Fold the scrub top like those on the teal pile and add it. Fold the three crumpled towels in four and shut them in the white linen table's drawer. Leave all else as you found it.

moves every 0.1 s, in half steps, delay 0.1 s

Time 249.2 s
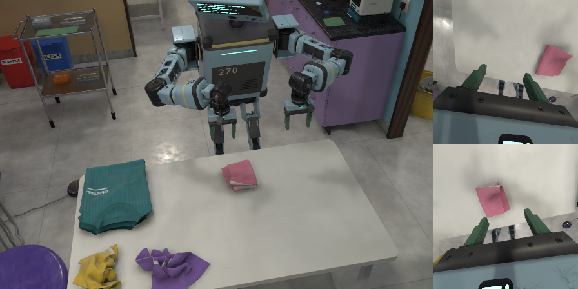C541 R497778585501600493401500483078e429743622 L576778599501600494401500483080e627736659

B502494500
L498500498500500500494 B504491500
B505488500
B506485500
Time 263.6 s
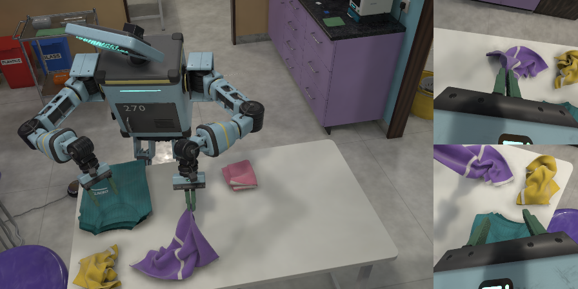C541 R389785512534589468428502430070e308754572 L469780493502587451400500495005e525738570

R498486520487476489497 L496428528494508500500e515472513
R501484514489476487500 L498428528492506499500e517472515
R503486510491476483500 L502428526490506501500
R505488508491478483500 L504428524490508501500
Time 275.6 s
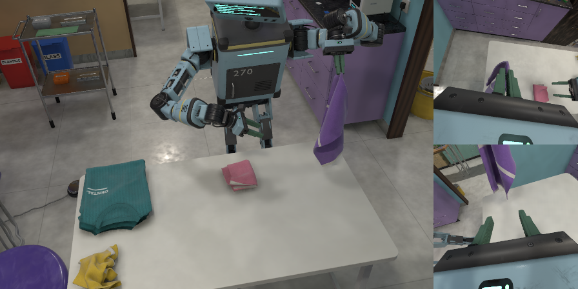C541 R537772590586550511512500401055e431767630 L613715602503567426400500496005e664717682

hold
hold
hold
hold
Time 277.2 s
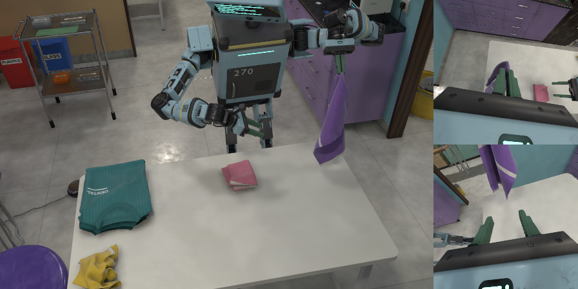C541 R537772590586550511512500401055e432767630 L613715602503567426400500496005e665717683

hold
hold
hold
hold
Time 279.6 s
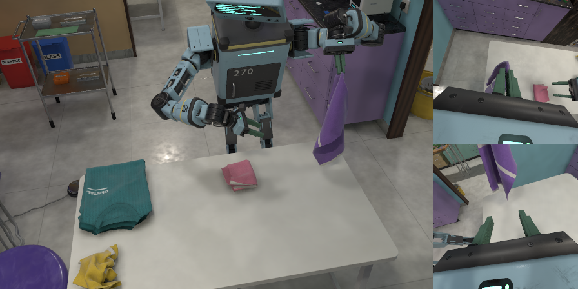C541 R537772590586550511512500401055e432767630 L613715602503567426400500496005e665717683

hold
hold
hold
hold
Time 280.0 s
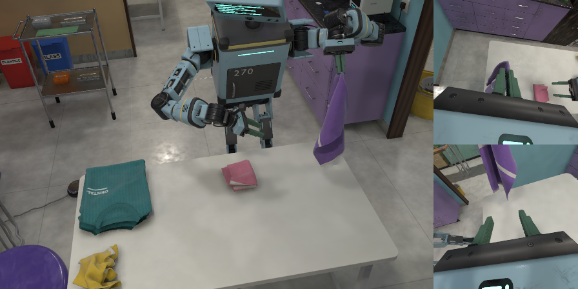C541 R537772590586550511512500401055e432767630 L613715602503567426400500496005e665717683

hold
hold
hold
hold
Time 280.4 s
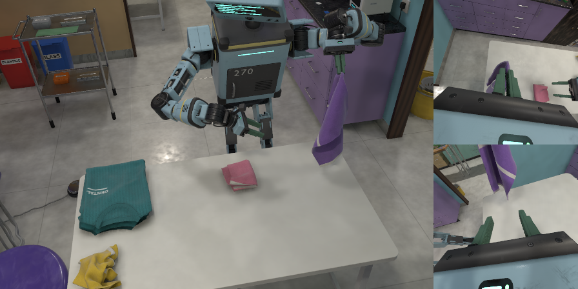C541 R537772590586550511512500401055e432767630 L613715602503567426400500496005e665717683

hold
hold
hold
hold
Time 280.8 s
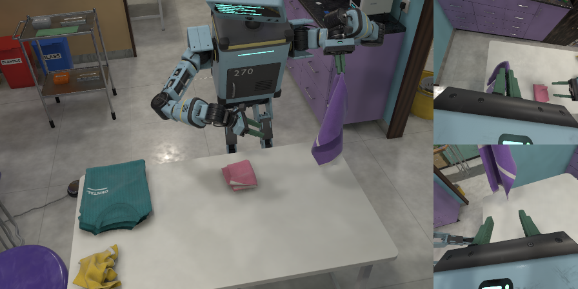C541 R537772590586550511512500401055e432767630 L613715602503567426400500496005e665717683

hold
hold
hold
hold
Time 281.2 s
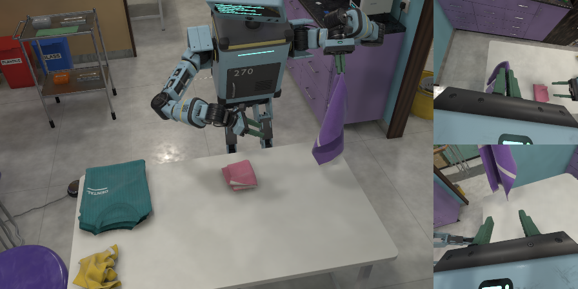C541 R537772590586550511512500401055e432767630 L613715602503567426400500496005e665717683

hold
hold
hold
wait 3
R504504504500504500500 L492498495
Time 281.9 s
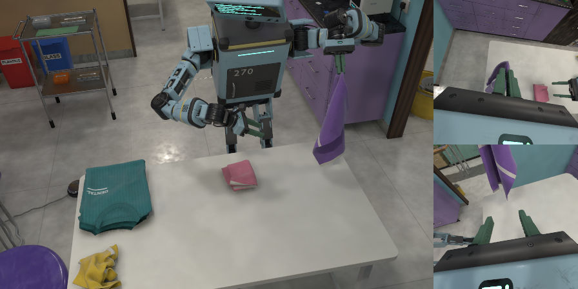C541 R537772590586550511512500401055e432767630 L613715602503567426400500496005e665717683

R509508509500510498503 L483494491
R515514515498516496500 L471492484
R519516518498522496495 L465488481
R520518520498524496500 L462488479
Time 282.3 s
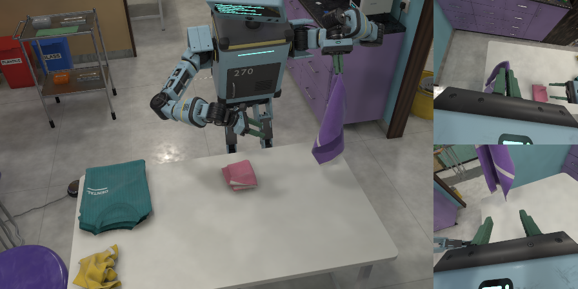C541 R539773591587549506507500400058e430768632 L611714601503567426400500496005e662715679

R518518520498524496500 L462488479
R518518522498522496500 L462490477
R518518522498522494500 L464488477
R520518522498522494500 L462488479
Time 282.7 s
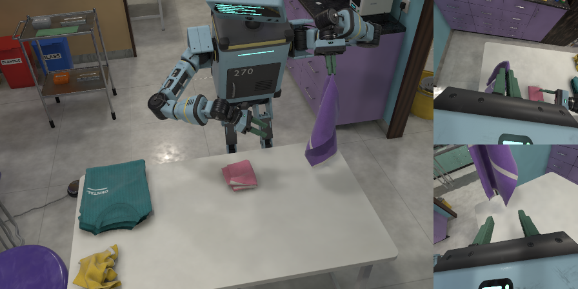C541 R543778596588546489488499401053e427770635 L602711595503567426400500496005e656712672

R520520522498522496500 L462488479
R520518522498522496503 L462488479e470480477
R518518522498524496497 L462490479
R518518522498524496500 L462488479
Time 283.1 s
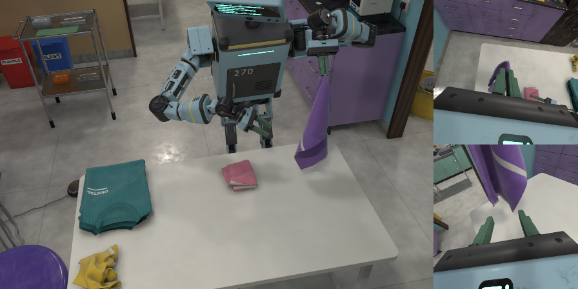C541 R547782601587543474472499404055e428776638 L594709590503567426400500496005e650709666

R518518522498524496500 L462488477
R520518522498522496500 L462488477
R518516520498522494500 L464490479
R515514517498518496500 L471490484
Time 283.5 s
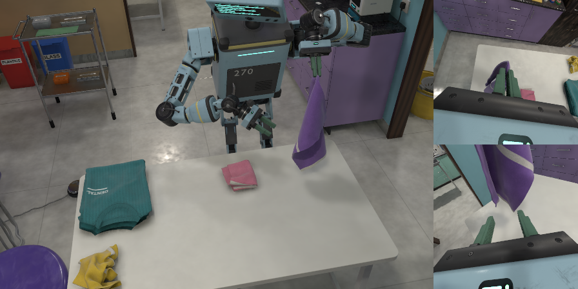C541 R551785606582540459456499410050e434788642 L586706586503567426400500496005e642706661

R509510513498514498500 L479492488
R505504506 L488496495
hold
R500500500500500500500 L500500500
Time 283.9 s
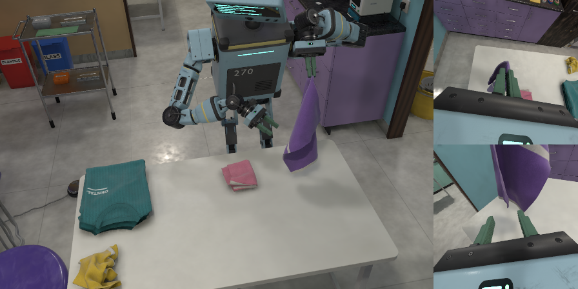C541 R553788608578537450446500416050e439796647 L581705583503567426400500496005e637705658

hold
R500500500
hold
hold
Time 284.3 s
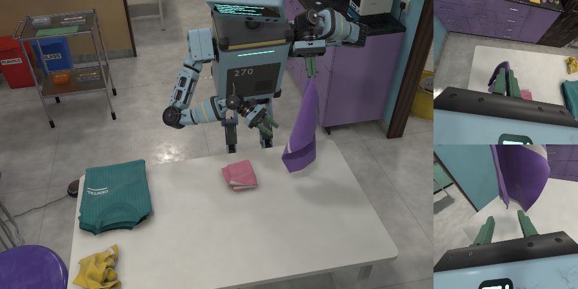C541 R553788608578537450446500416050e439796647 L581705583503567426400500496005e637705658

hold
hold
hold
hold
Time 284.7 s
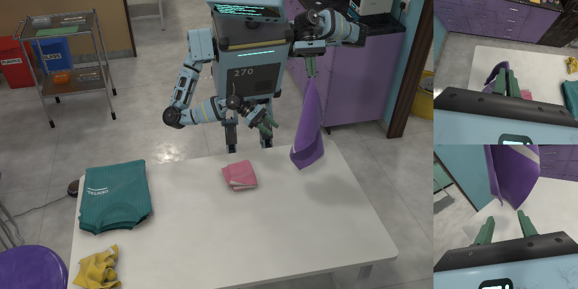C541 R553788608578537450446500416050e439796647 L581705583503567426400500496005e637705658

hold
hold
hold
hold
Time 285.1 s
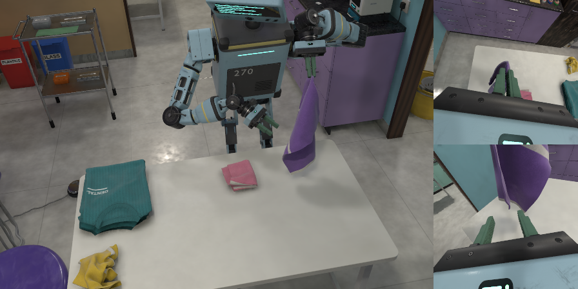C541 R553788608578537450446500416050e439796647 L581705583503567426400500496005e637705658

hold
hold
hold
hold
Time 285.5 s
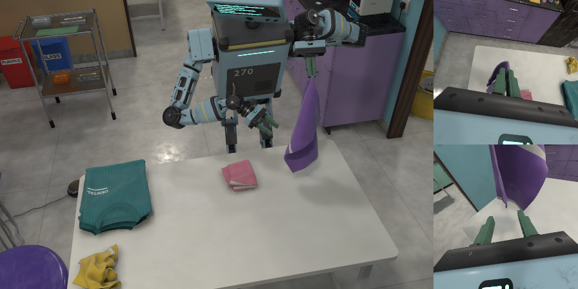C541 R553788608578537450446500416050e439796647 L581705583503567426400500496005e637705658

hold
hold
hold
hold
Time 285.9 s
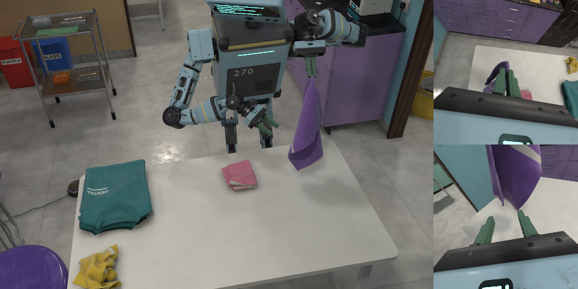C541 R553788608578537450446500416050e439796647 L581705583503567426400500496005e637705658

hold
hold
hold
hold
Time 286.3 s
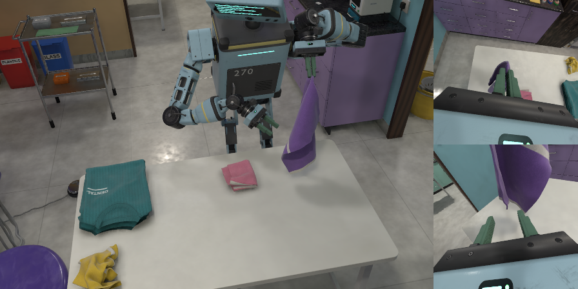C541 R553788608578537450446500416050e439796647 L581705583503567426400500496005e637705658

hold
hold
hold
hold
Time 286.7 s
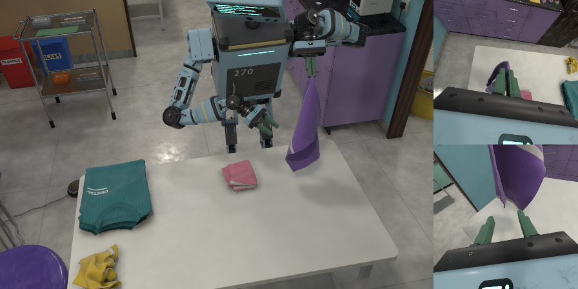C541 R553788608578537450446500416050e439796647 L581705583503567426400500496005e637705658

hold
hold
hold
hold
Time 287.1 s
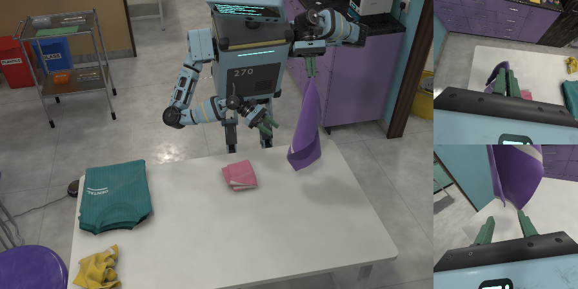C541 R553788608578537450446500416050e439796647 L581705583503567426400500496005e637705658

hold
hold
hold
hold
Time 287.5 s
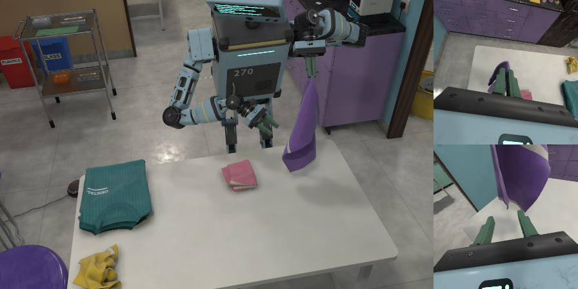C541 R553788608578537450446500416050e439796647 L581705583503567426400500496005e637705658

hold
hold
hold
hold
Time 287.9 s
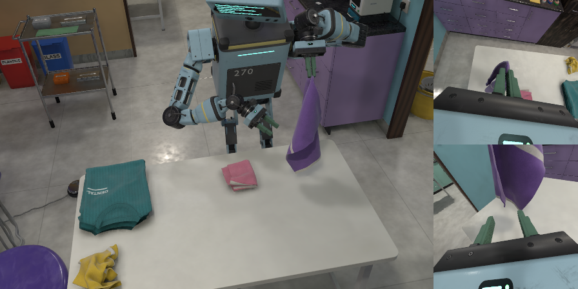C541 R553788608578537450446500416050e439796647 L581705583503567426400500496005e637705658

hold
hold
hold
hold
